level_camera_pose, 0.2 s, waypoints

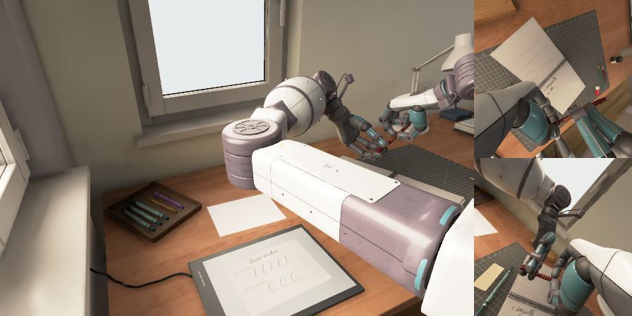R 457 372 814, 0 98 19, -54 -16 82, 0, tips 24 46 133, 28 69 136, 9 56 79. L 403 389 787, 59 19 -78, -13 -94 -32, 6, tips 21 -44 153, 29 -69 155, 6 -71 154. Camera 585, -2 46 89, 100 4 0
R614593453500598519446484582000t500500500i500500500m500500500 L601597447559519422487406468006t500500500i500500500m500500500

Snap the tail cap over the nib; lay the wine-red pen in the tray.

Rt501507497i501492496m500500501 L602597447559519421487406468000t503486496i500510496m500504499
